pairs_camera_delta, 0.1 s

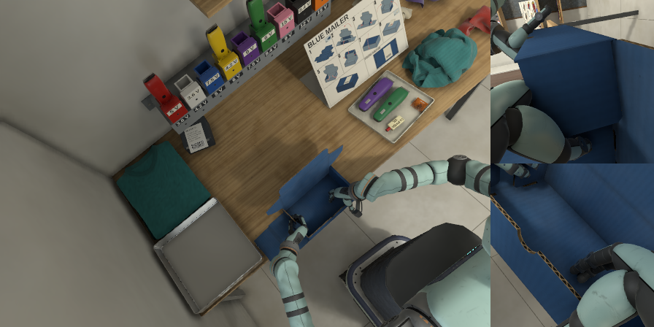R 347 151 1217, 23 63 75, -72 -41 56, 77, tips 12 -6 105, 18 84 105, 4 83 105. L 172 205 1220, -21 -46 86, -82 57 11, 3, tips 13 -32 104, 18 -47 106, 1 -47 105. Base. Camera 1268, -19 -34 -92

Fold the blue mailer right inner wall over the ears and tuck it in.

R: position x=+2 y=+3 z=+9 rotation rx=-1.4 ry=+1.5 rz=-0.3 grip=-1 thumb thumb_x=-1 thumb_y=+3 thumb_z=+1 index index_x=+0 index_y=+0 index_z=+0 middle middle_x=-2 middle_y=+6 middle_z=+1 | L: position x=-1 y=-1 z=+1 rotation rx=+0.0 ry=+0.1 rz=+0.0 grip=+12 thumb thumb_x=+0 thumb_y=+6 thumb_z=+0 index index_x=+0 index_y=-5 index_z=+0 middle middle_x=+0 middle_y=-5 middle_z=+0
